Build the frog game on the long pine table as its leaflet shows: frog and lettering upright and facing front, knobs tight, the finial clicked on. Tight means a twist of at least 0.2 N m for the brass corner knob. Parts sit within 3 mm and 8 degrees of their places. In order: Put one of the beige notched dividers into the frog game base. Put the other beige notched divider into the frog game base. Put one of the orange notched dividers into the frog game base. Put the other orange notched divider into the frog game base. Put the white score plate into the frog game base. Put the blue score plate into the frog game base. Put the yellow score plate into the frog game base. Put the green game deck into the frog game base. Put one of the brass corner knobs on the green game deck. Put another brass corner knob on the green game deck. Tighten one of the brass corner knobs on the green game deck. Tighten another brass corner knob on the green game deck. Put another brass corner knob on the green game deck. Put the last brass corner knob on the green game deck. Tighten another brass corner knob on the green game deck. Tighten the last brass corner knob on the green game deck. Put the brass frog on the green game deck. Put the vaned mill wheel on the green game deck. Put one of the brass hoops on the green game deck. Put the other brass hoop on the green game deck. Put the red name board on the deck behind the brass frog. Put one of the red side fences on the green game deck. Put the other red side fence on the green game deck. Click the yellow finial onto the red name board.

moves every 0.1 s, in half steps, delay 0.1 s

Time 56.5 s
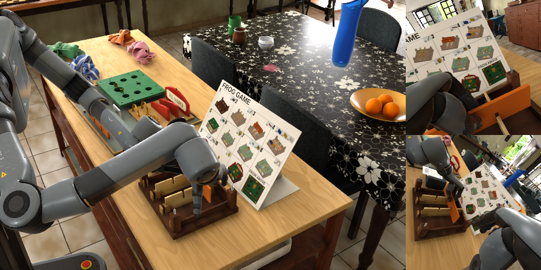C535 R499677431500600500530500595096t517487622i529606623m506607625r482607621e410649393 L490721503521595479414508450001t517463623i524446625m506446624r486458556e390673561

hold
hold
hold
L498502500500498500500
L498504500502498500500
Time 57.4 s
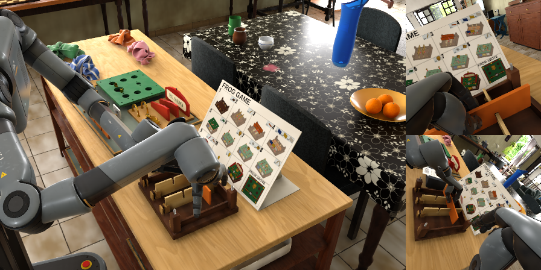C535 R499677431500600500530500595096t517487622i529606623m506607625r482607621e410649393 L490723503522596480414509449001t517463623i524446625m506446624r486458556e390673560

hold
Lt503482493i499512495r500499500
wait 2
L500512500
L500524500
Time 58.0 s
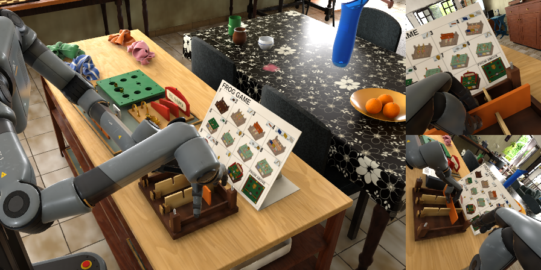C535 R499677431500600500530500595096t517487622i529606623m506607625r482607621e410649393 L490724503522596480414509449001t517463623i524446625m506446624r486457556e390673559

L500528498500500502500
L498526498
L498514500
L498504502
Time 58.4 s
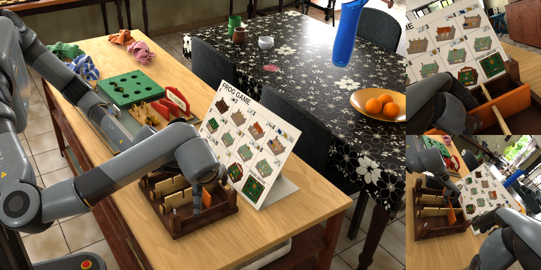C535 R499677431500600500530500595096t517487622i529606623m506607625r482607621e410649393 L490730502521596480414508449001t517463623i524446625m506446624r486457556e389674558

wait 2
Lt502491497i500506498m500504498
L500498500t499500500i500501500m500501500
Lt500501500i500499500m500499500
L500494500t500501500i500498500m500498500
L500482500t500501500i500498500m500498500e505496510
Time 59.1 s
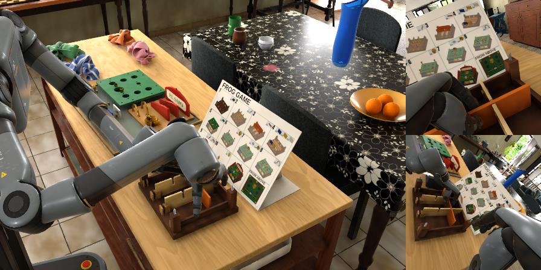C535 R499677431500600500530500595096t517487622i529606623m506607625r482607621e410649393 L490730503521596480414508449004t516465623i524445625m506444625r486457556e389674558

L500470500t500502500i500497500m500497500
L500460500t500506500i501492500m500494500r500502504
L500450504t500505500m500494500r500503506
L499438516t500502500r500502507
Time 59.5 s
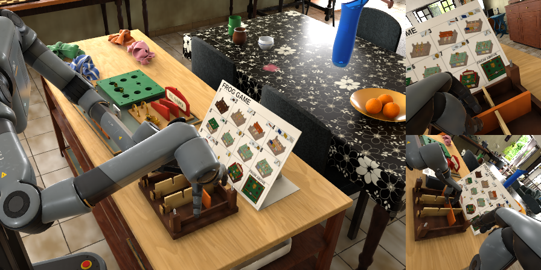C535 R499677431500600500530500595096t517487622i529606623m506607625r482607621e410649393 L490722503521596480414508449013t516469623i525439625m506440624r487458558e390673560

L500432536r500501506
L501452566502498502500i500500499r500500504e495494550
L500478592504498504500e488494563
L497492604r500500501e478498566
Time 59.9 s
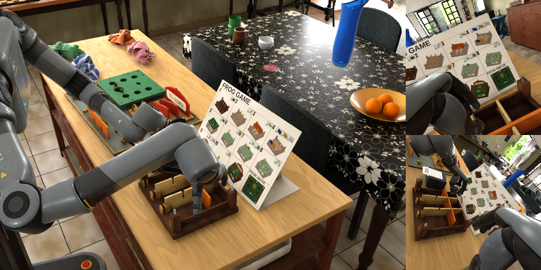C535 R499677431500600500530500595096t517487622i529606623m506607625r482607621e410649393 L490711511521596481415508449017t516470623i525436625m506437625r487460565e390672567

L491498605504500502500t500501500r500500501e470500564
L477500602504498504500e462500563
L462500595504498504500e452502563
L448500590504498504500e442502562
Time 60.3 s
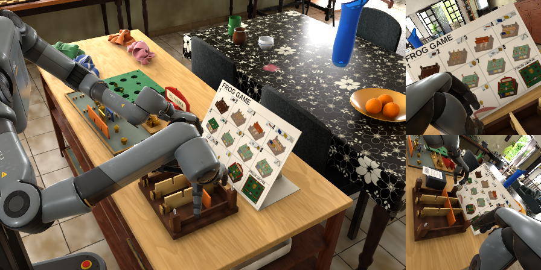C535 R499677431500600500530500595096t517487622i529606623m506607625r482607621e410649393 L486710537518597484415508448017t516470623i525436624m506437625r487460567e380672586

L440500584506498504500e436500561
L431500579506498504500e432496559
L427500573504498504500e426492555
L423500570504498504500e421486552
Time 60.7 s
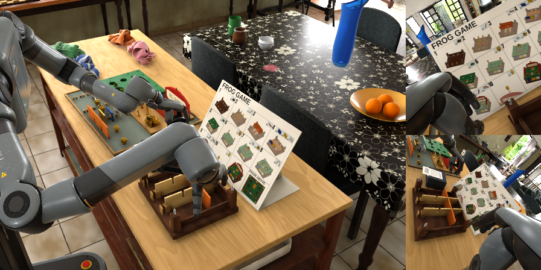C535 R499677431500600500530500595096t517487622i529606623m506607625r482607621e410649393 L473710555517598488415508447017t516470623i525436624m506437625r487460567e365671599

L418502566504498506500
L416502564504498506500
L416500562506498504500
L414500560506498504500e415460540
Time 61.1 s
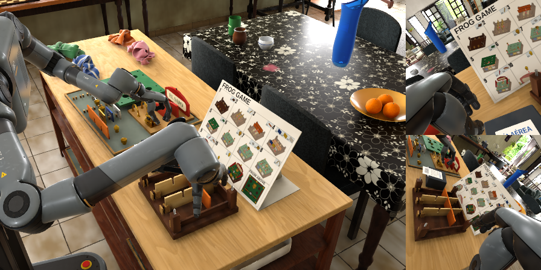C535 R499677431500600500530500595096t517487622i529606623m506607625r482607621e410649393 L455710570514599492416507446017t516470623i525436624m506437625r487460567e346666609

L412502558504498506500e414450538
L414500558504498506500e414444532
L414500558504498504500e414434526
L412500556504498504500e417424522
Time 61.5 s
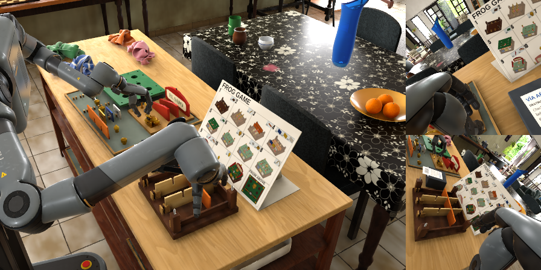C535 R499677431500600500530500595096t517487622i529606623m506607625r482607621e410649393 L435710584511599495417507445017t516470623i525436624m506437625r487460567e327654616

L410502554506498504500e423414517
L409502552506498504500
L409500548504498504500
L413500542504500504500
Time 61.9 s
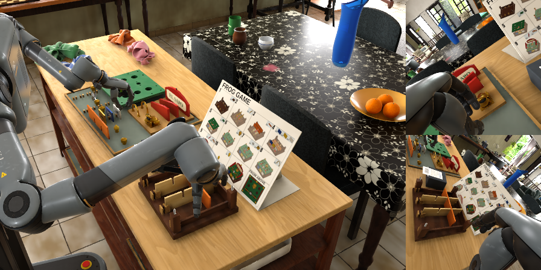C535 R499677431500600500530500595096t517487622i529606623m506607625r482607621e410649393 L415710596509600499417507444017t516470623i525436624m506437625r487460567e310632619

L416502536504500504500e464402495
L416508530504498504500e461420487
Re498496498 L416518526504498504500e444456468
L426534525504498504500e446494468
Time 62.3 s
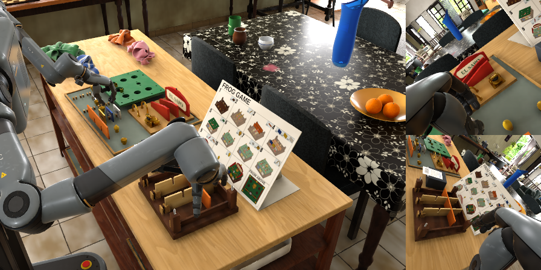C535 R499677431500600500531500595096t517487622i529606623m506607625r482607621e410649393 L397711604507600502417507444017t516470623i525436624m506437625r487460567e300616615

L443552520
L467560512e485536487
L486556507e502538498
L498536502e506526502
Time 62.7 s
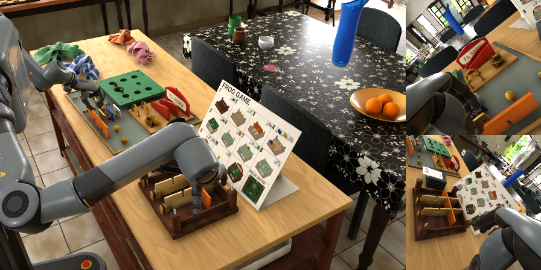C535 R499677431500600500530500595096t517487622i529606623m506607625r482607621e410649393 L386721607506600504418507444017t516470623i525436624m506437625r487460567e295620612

Le504510502
L498502498
hold
hold
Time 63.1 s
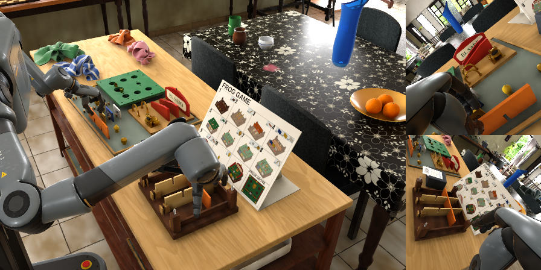C535 R499677431500600500530500595096t517487622i529606623m506607625r482607621e410649393 L386726607506600504418507444017t516470623i525436624m506437625r487460567e295624612

L502508500500500502500
L502520500
L502526502
L500526502
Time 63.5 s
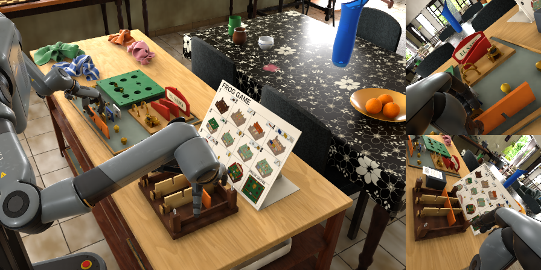C535 R499677431500600500530500595096t517487622i529606623m506607625r482607621e410649393 L386728607505600504418506444017t516470623i525436624m506437625r487460567e296628611

L498518500
L498508500
hold
hold
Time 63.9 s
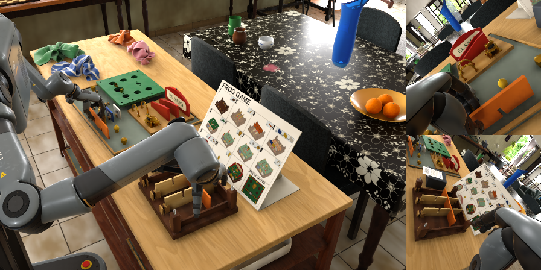C535 R499677431500600500530500595096t517487622i529606623m506607625r482607621e410649393 L386732607505600504417506444017t516470623i525436624m506437625r487460567e295630611

Lt500497500i500502500m500503500
Lt500495500i500503500m500505500
Li500503500m500505500
Lt500496500i500504500m500505500
Lt500496500i500504500m500505500
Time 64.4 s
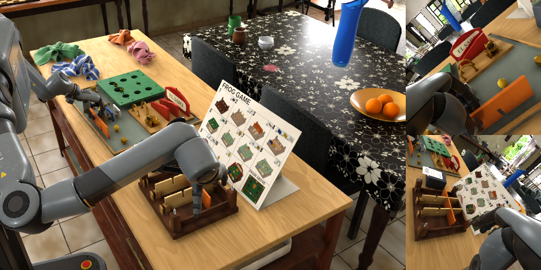C535 R499677431500600500530500595096t517487622i529606623m506607625r482607621e410649393 L386732608505600504417506444009t516466623i525439624m506442625r487460567e295630611

Lt500496500i500504500m500505500
Lt500498500i500504500m500503500
Lt500501500i500504500m500500499
Li500504500
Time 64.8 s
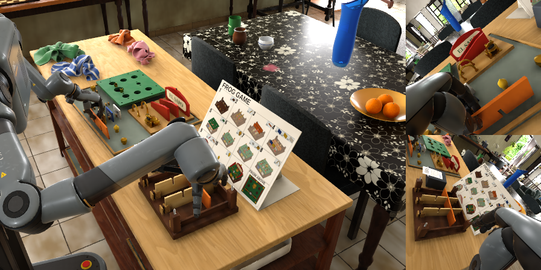C535 R499677431500600500530500595096t517487622i529606623m506607625r482607621e410649393 L386732608505600504417506444004t516464624i524444624m506445625r487460567e295630611

hold
Lt501490497i500502499m500505498r500500499
Lt502482494i500505497m500508497r500500497
Lt503478492i499507496m500510496
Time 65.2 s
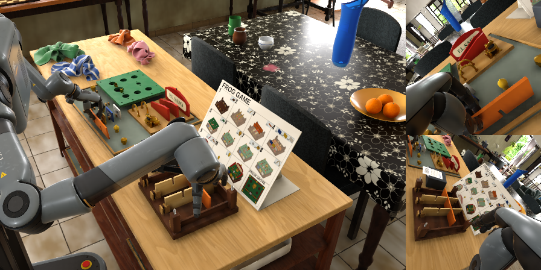C535 R499677431500600500530500595096t517487622i529606623m506607625r482607621e410649393 L386732608505600504417506444004t516465624i524446625m506445624r487460567e295630611

Li499509496r500500497
Lt502481493r500500497
Lr500500497
Lr500500497
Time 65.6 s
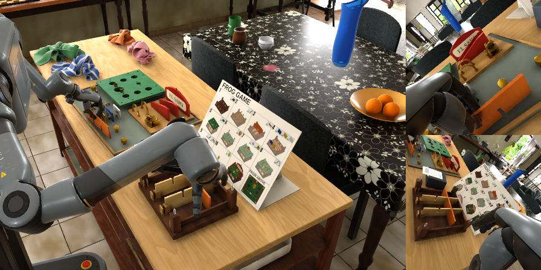C535 R499677431500600500530500595096t517487622i529606623m506607625r482607621e410649393 L386732608505600504417506444001t516462623i524445624m506446624r487460562e295630611

L500496500
L500480500t502482493r500499497
L500462500
L500440500e507434514
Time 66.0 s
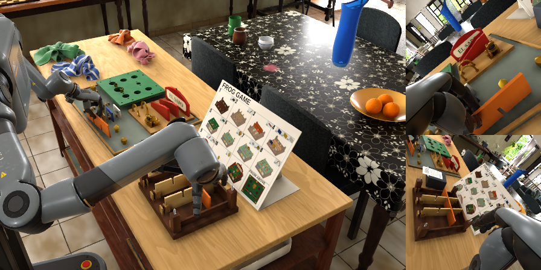C535 R499677431500600500530500595096t517487622i529606623m506607625r482607621e410649393 L386729608505600504417506444001t516462623i524445624m506446624r487459559e295626611

Re500498500 L506426494m500510495r500499498e513424515
L524428470e523444516
L544438447e542476525
L554462436500502500500e546516529
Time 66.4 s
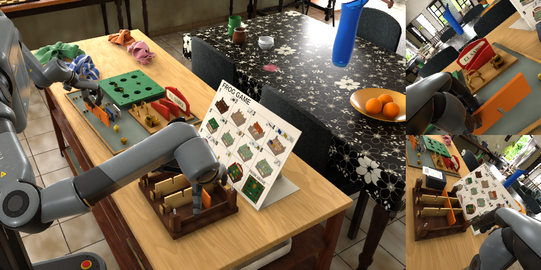C535 R499677431500600500530500595096t517487622i529606623m506607625r482607621e410649393 L388715605505600504418506444001t516462623i524445624m506446624r487458557e298615614

Re500498500 L554484438e542554523
L548494445502502500500e506608494
L543496449e477640463
L537498451498502500500e494618464
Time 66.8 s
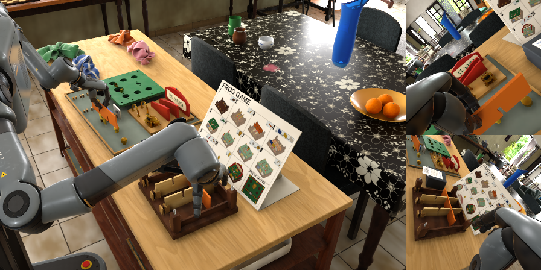C535 R499677431500600500530500595096t517487622i529606623m506607625r482607621e410649393 L401710590505600504417507445001t516462623i524445624m506446624r487458556e303635614

L537498451
L548498443500502500500
L563500427500504500500
L571498419
